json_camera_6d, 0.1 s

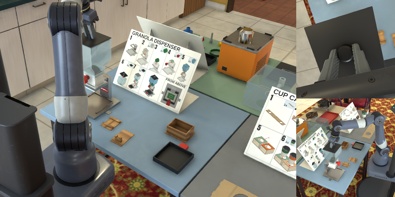R -246 -273 1462, 13 68 72, 79 37 -48, 27. Base. Camera 991, 4 -82 -57
{"arm": {"position": [-0.246, -0.273, 1.462], "rotation": [0.593, -0.637, 0.492, 0.795, 0.367, -0.483], "gripper": 0.027}, "base": [0.000, 0.000, 0.000]}

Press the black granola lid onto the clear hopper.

{"arm": {"position": [-0.246, -0.275, 1.459], "rotation": [0.593, -0.630, 0.501, 0.795, 0.361, -0.487], "gripper": 0.000}, "base": [0.000, 0.000, 0.000]}
